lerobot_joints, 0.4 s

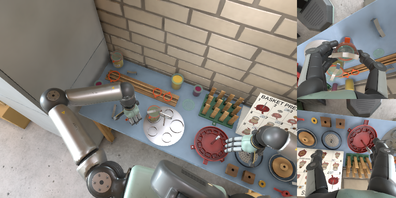R joints 142 62 -127 142 -80 22 73, 351 -290 267, -1 0 -100, 0 100 0, 126, tips 0 -75 145, 23 74 147, 0 74 147, -23 74 147. L joints 106 55 -117 123 -74 1 25, 430 274 135, -1 0 -100, 65 76 0, 58, tips 0 36 145, 23 -29 146, 0 -39 147, -23 -29 146. Torso joints 781. Base. Camera 50 68 1291, 40 11 -91, 24 -97 -1
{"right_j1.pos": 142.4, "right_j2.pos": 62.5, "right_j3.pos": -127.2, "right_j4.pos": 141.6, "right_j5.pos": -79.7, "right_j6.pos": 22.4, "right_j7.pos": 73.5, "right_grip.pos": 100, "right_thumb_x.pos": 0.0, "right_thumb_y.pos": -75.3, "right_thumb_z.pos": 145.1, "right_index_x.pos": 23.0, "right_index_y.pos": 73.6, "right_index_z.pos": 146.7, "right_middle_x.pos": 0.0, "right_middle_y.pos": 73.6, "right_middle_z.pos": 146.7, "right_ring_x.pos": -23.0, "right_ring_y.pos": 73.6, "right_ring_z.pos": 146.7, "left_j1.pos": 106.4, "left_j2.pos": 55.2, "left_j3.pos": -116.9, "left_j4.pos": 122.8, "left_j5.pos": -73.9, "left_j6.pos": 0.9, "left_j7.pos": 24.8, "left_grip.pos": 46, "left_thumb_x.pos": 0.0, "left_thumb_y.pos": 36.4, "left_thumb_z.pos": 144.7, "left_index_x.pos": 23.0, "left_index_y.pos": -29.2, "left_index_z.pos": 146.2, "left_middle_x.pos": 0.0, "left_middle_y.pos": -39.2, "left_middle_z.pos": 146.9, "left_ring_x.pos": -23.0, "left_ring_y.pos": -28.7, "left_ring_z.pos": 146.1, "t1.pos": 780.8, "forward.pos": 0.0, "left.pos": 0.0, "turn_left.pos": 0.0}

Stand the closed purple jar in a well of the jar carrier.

{"right_j1.pos": 142.4, "right_j2.pos": 62.5, "right_j3.pos": -127.3, "right_j4.pos": 141.6, "right_j5.pos": -79.7, "right_j6.pos": 22.3, "right_j7.pos": 73.4, "right_grip.pos": 100, "right_thumb_x.pos": 0.0, "right_thumb_y.pos": -75.3, "right_thumb_z.pos": 145.1, "right_index_x.pos": 23.0, "right_index_y.pos": 73.6, "right_index_z.pos": 146.8, "right_middle_x.pos": 0.0, "right_middle_y.pos": 73.6, "right_middle_z.pos": 146.8, "right_ring_x.pos": -23.0, "right_ring_y.pos": 73.6, "right_ring_z.pos": 146.8, "left_j1.pos": 105.3, "left_j2.pos": 44.1, "left_j3.pos": -116.5, "left_j4.pos": 127.0, "left_j5.pos": -71.2, "left_j6.pos": -0.4, "left_j7.pos": 56.3, "left_grip.pos": 34, "left_thumb_x.pos": 0.0, "left_thumb_y.pos": 24.1, "left_thumb_z.pos": 142.7, "left_index_x.pos": 23.0, "left_index_y.pos": -25.9, "left_index_z.pos": 145.8, "left_middle_x.pos": 0.0, "left_middle_y.pos": -24.4, "left_middle_z.pos": 144.7, "left_ring_x.pos": -23.0, "left_ring_y.pos": -26.7, "left_ring_z.pos": 145.9, "t1.pos": 781.2, "forward.pos": 0.1, "left.pos": -0.1, "turn_left.pos": 0.0}
